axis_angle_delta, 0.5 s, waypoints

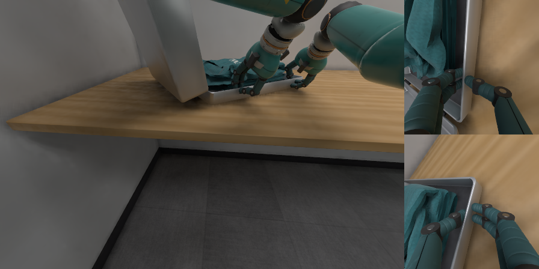R 807 -259 31, 69 -5 -72, -52 -74 -44, 5, tips 0 -15 144, 12 8 146, -12 7 146. L 647 -50 31, 47 26 -84, -66 -53 -53, 0, tips 0 -4 139, 12 -19 148, -12 -18 148. Base. Head 8 34. Camera 188 11 171, 82 12 -56, 14 -99 0

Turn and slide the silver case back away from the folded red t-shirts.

right position: 0.1 0.1 0.0; gripper: 0.0; thumb: 0.0 2.8 -1.6; index: 0.0 -2.4 -1.2; middle: 0.0 -2.2 -1.1
left position: 0.1 0.1 0.0; gripper: 0.0; thumb: 0.0 -1.4 -1.0; index: 0.0 2.7 -1.3; middle: 0.0 2.8 -1.3
base: 0.0 0.1 0.1
head: 0.1 0.0
